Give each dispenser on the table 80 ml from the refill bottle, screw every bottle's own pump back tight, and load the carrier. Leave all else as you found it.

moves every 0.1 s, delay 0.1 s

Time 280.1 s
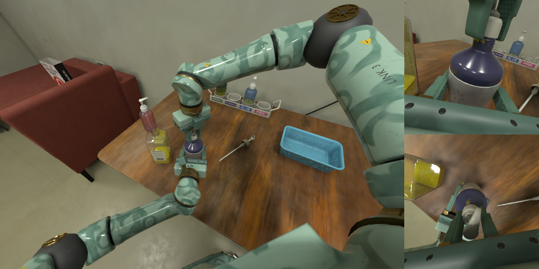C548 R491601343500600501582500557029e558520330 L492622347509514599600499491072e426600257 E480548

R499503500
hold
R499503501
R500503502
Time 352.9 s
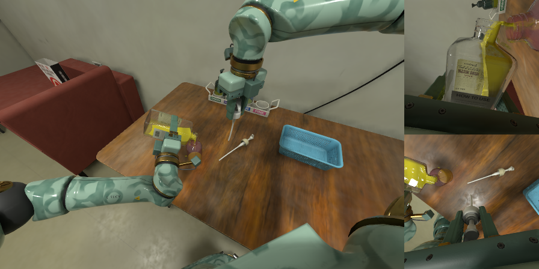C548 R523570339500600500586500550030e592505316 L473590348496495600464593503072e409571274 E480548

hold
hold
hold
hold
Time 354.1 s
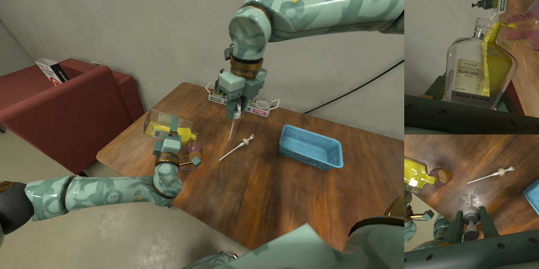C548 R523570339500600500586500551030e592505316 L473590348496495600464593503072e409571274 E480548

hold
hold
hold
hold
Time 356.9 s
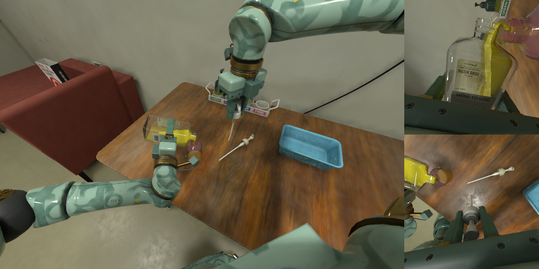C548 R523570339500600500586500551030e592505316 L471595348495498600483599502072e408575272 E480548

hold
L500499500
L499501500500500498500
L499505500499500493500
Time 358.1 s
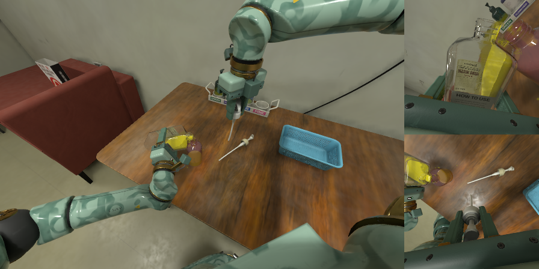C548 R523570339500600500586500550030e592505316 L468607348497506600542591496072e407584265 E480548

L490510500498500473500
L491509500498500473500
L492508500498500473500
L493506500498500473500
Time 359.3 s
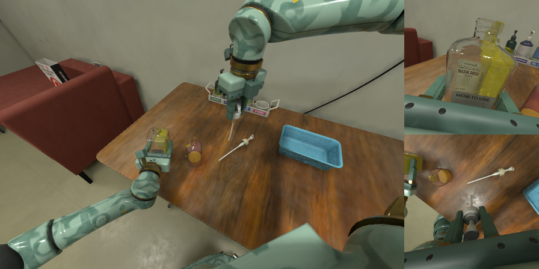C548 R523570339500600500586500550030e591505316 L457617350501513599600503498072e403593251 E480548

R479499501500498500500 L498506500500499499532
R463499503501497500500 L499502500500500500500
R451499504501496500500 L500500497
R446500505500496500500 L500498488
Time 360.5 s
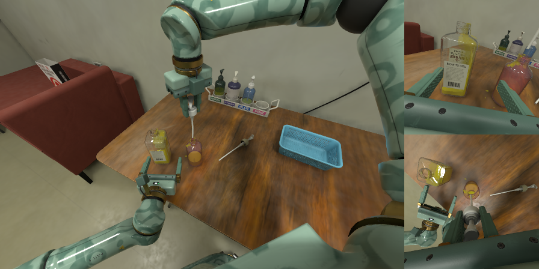C548 R491570342500600500582500558030e561504324 L468617329502514599600501498104e404599241 E480548

L549503498500504500500
L538503497500503500500
L526501498500503500500
L512500499
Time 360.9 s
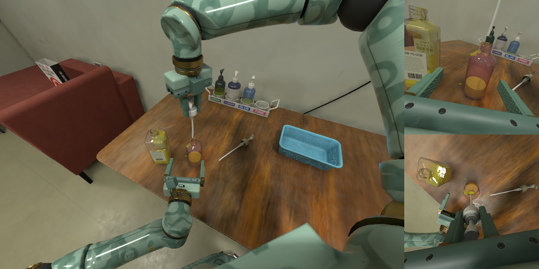C548 R491570342500600500582500558030e561503324 L488619328507513599600500492104e418605245 E480548

R500499499
hold
hold
hold
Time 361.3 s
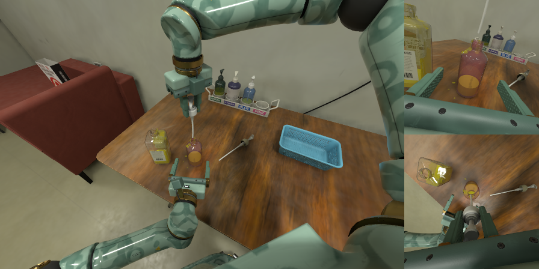C548 R491570342500600500582500558030e561503324 L491619328509514599600501491104e420605246 E480548

hold
L501500505
L501501511
L502502519499499499500
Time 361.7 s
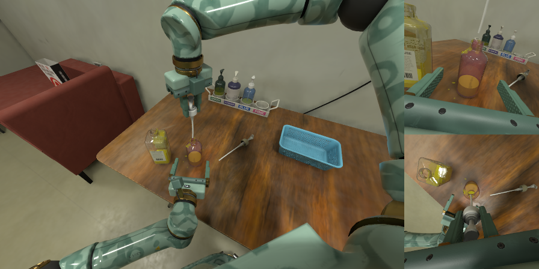C548 R491570342500600500582500558030e561503324 L491619330509513599600501491104e420604247 E480548

L503503526499499499479
L503503530
L503504528
L502503522
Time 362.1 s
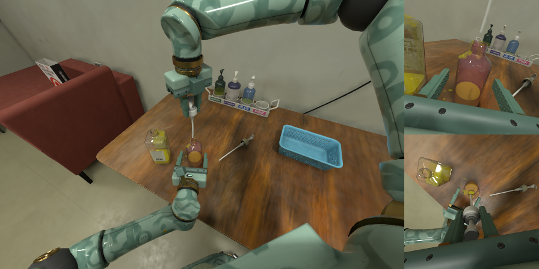C548 R491570342500600500582500558030e561503324 L492620339508514599600500492083e424603252 E480548

L501501514
L501500506
L500500502
hold
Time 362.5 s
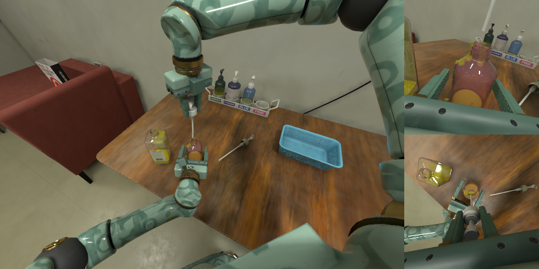C548 R491570342500600500582500558030e561503324 L493621346508514599600500492083e427601256 E480548

hold
L500499499500500500474
hold
hold
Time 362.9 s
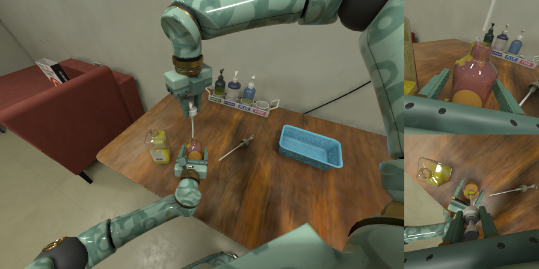C548 R491570342500600500582500558030e561503324 L493621346509514599600500491071e427601256 E480548

hold
hold
hold
hold
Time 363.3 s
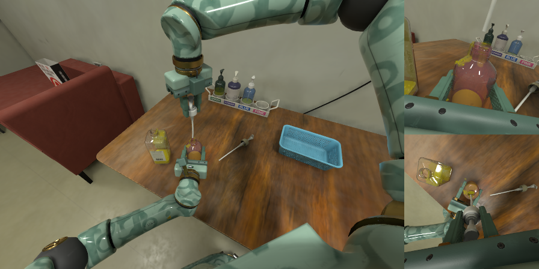C548 R491570342500600500582500558030e561503324 L493621346508514599600500491061e427601256 E480548

hold
hold
hold
hold
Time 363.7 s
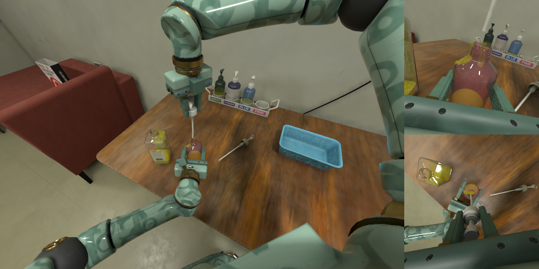C548 R491570342500600500582500558030e561503324 L493621346508514599600500491061e427601256 E480548

hold
hold
hold
R500503499
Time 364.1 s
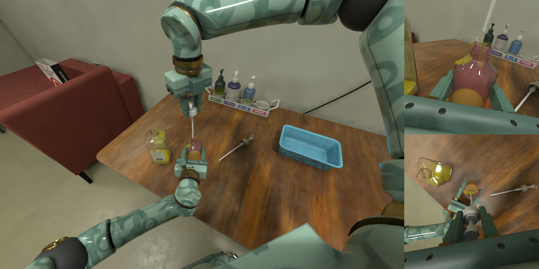C548 R491570342500600500582500558030e561503324 L493621346508514599600500491061e427601256 E480548

R500507499
R500515499
R499523499
R499532499 L500500500
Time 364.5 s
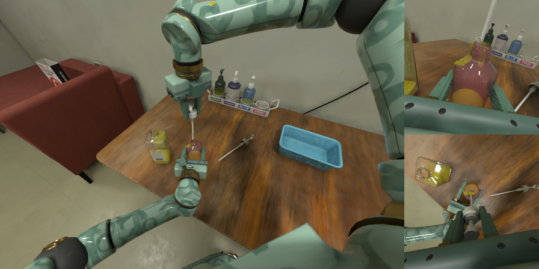C548 R491574342500600500582500558030e560505325 L493621346508514599600500491061e427601256 E480548

R500537499
R501538499499500500500
R501534499
R500525499
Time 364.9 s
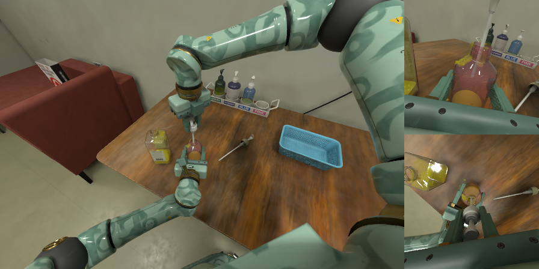C548 R491590342500600499582500558030e559515329 L493621346508514599600500491061e427601256 E480548

R500516499
R500508500
R500502500
hold
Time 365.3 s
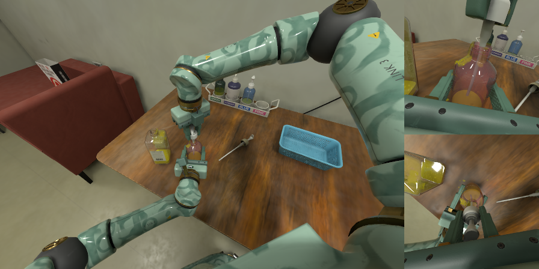C548 R491596342500600499582500558030e558517329 L492621346508514599600500491061e427601256 E480548

hold
hold
hold
R501500500
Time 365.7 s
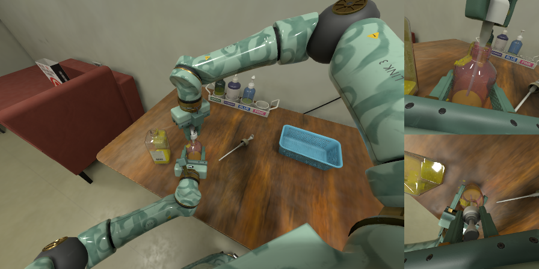C548 R491596342500600500582500558030e558517329 L492621346508514599600500491061e427601256 E480548

R501502500501500500500
R501504500
R501505499
R500505499
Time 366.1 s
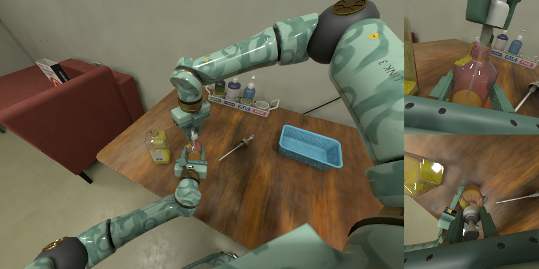C548 R491597342500600500582500558030e558518329 L492621346508514599600500491061e427601256 E480548

R500505500
R500505500
R500505500
R500505500
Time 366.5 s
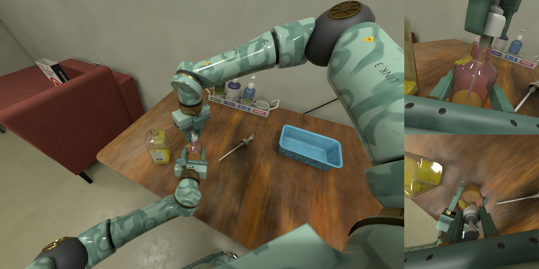C548 R491600342500600500582500558030e558519330 L493621346508514599600500491061e427601256 E480548

R500505500
R500505499
R500505499
R500505499
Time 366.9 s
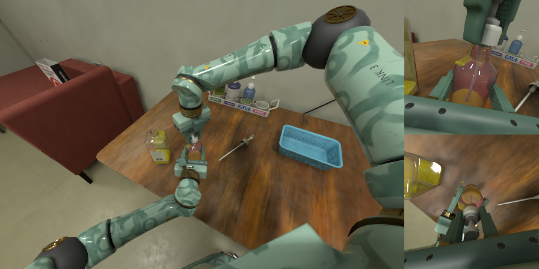C548 R491602342500600500582500558030e557521330 L492621346508514599600500491061e427601256 E480548

R500505500
R500500500
hold
hold
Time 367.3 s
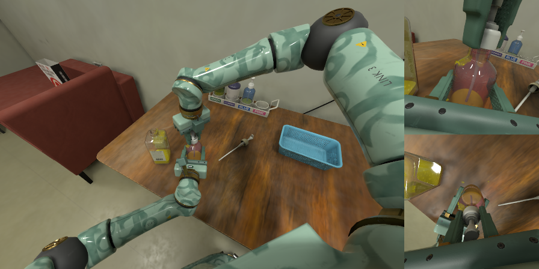C548 R491603342500600500582500558030e557521330 L492621346508514599600500492061e427601256 E480548

hold
hold
hold
R501499500
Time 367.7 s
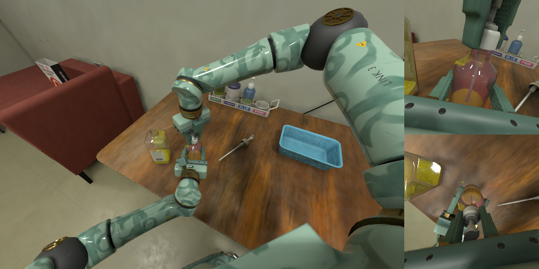C548 R491603342500600500582500558030e557521330 L493621346508514599600500491061e427601256 E480548

R502500500
R502501500
R502503499
R501503498
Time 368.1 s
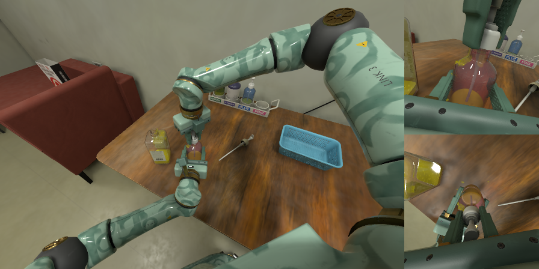C548 R491603342499600500582500558030e558521330 L493621346509514599600500491061e427601256 E480548

hold
R500501498
R499501498
R499501499
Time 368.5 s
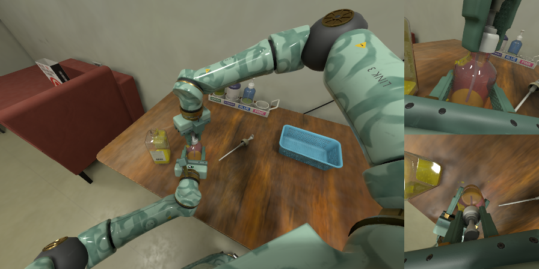C548 R491604342500600501582500558030e557521330 L493621346508514599600500491061e427601256 E480548

R499501500
R500501501
R501501502
R502501501
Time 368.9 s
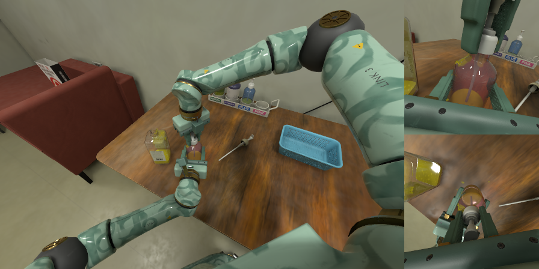C548 R491604342500600500582500558030e557522330 L492621346508514599600500492061e427601256 E480548

R502501500
R502502499
R502502499
R502501498
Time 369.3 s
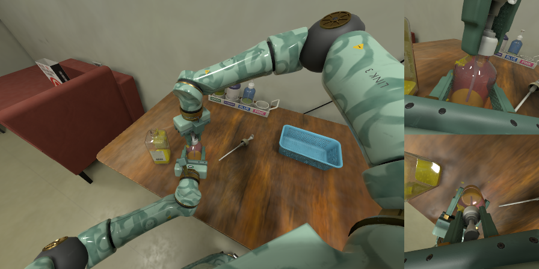C548 R491605342499600500582500558030e558522331 L493621346509514599600500491061e427601256 E480548

R501501499
R500501499
hold
hold
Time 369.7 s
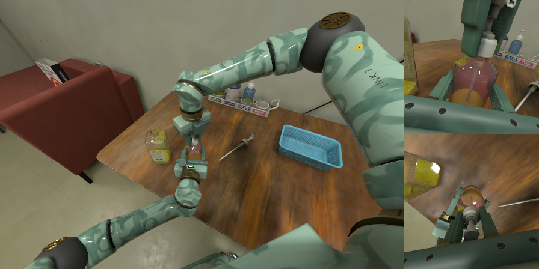C548 R491605342500600500582500558030e557522331 L493621346508514599600500491061e427601256 E480548

hold
R501500500500523500492
R500500500500546500500
R500500499500557500500
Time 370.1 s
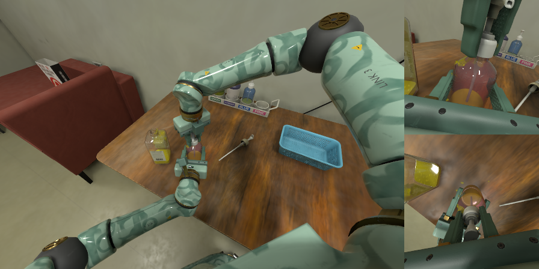C548 R491605342500600500588500548030e557523331 L493621346508514599600500491061e427601256 E480548

R500500499500557500500
R501499499500558499500
R500499500500557499500
R500499499500557499500
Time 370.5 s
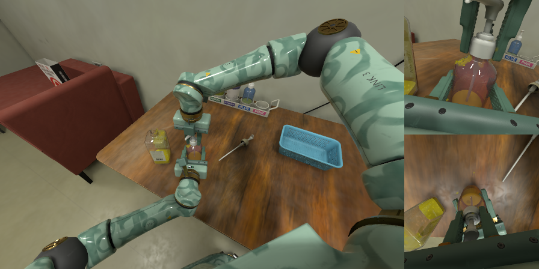C548 R491606342500600500595501468029e558525331 L493621346509514599600500491061e427601256 E480548

R500499499501558499500
R501499499500558500500
R501499500500557500500
R501499500500557499500
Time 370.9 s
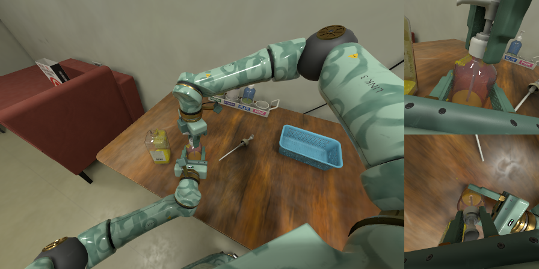C548 R491606342499600501530501405029e560528331 L493621346509514599600500491061e427601256 E480548

R500499499500558499500
R500499499500558499500
R500499499500558499500
R500499499500557500500
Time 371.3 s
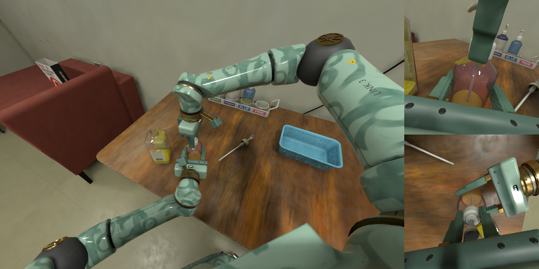C548 R491606342500600501450500414029e560531332 L493621346509514599600499491061e427601256 E480548

R500499499500557500500
R501499499500557500500
R501499499500557500500e501505500
R500499500500558500500
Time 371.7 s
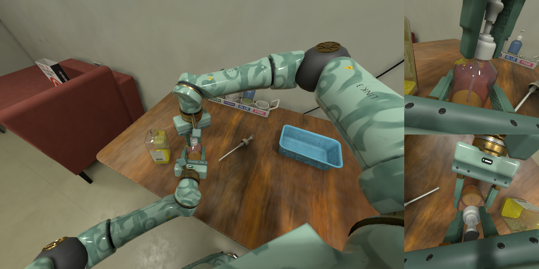C548 R491606342499600501402500479029e562534332 L493621346509514599600500491061e427601256 E480548

R500499500500558499500
R500499499500558500500
R500499499500557500500
R501499499500557500500
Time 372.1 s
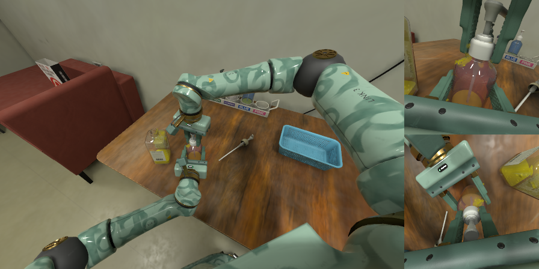C548 R491606342500600501419499558029e562539332 L493622346509514599600500491061e427601256 E480548

R500499500500557500500
R500499500500557500500
R500499499500554500540
R500499499500535500540
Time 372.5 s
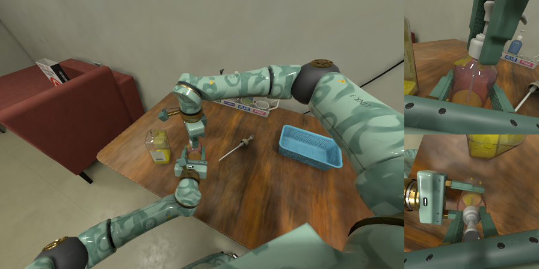C548 R491607342500600501478499597029e563542332 L493622346509514599600500491061e427601256 E480548

R501499499500513500540
R500500500500502500517
hold
hold
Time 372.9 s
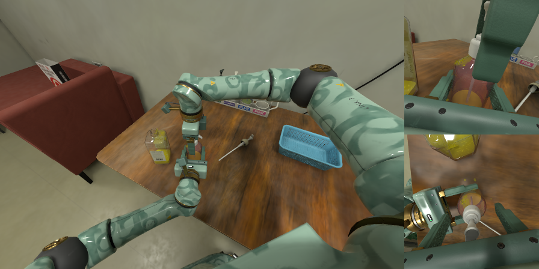C548 R491606342500600501509499600086e563544332 L492622346508514599600500492061e427601256 E480548

hold
hold
R500499499500477500500
R500499499500454500500
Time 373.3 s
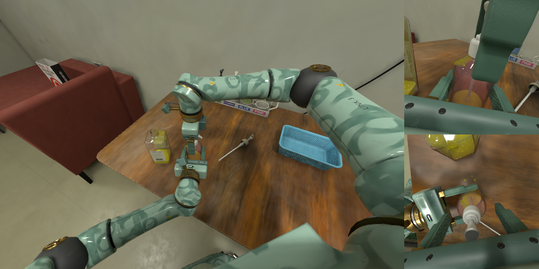C548 R491607342500600500506500600086e563544332 L492622346508514599600500492061e427601256 E480548

R500499500500444500500
R500500500500443500500
R500499500500443500500
R500499499499444500500
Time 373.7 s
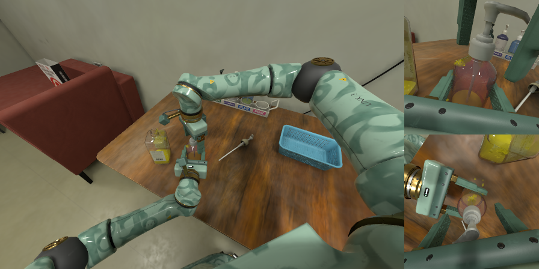C548 R491607342500600501432499573086e562539332 L492622346508514599600500492061e427601256 E480548

R500499500499443500500
R500500500500443500500
R500500500500443500500
R500499499500444500500
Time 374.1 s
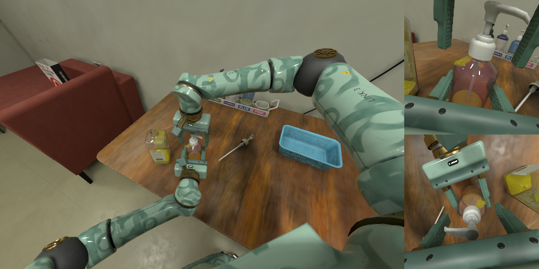C548 R491606342500600500400500500086e561535332 L492622346508514599600500492061e427601256 E480548

R500499500500444500500
R501500500500444500500
R500499500500443500500
R500499499499443500500
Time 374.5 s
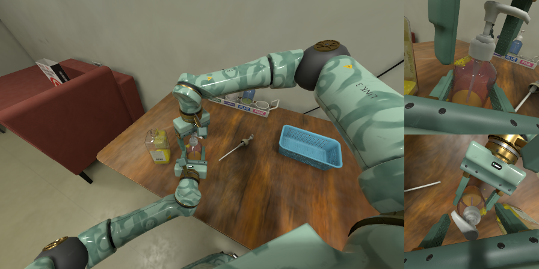C548 R491606342500600501425501434086e560532332 L492622346508514599600500492061e427601256 E480548

R500499500499443500500
R500500500500443500500
R500500500500444500500
R500499499499443500500
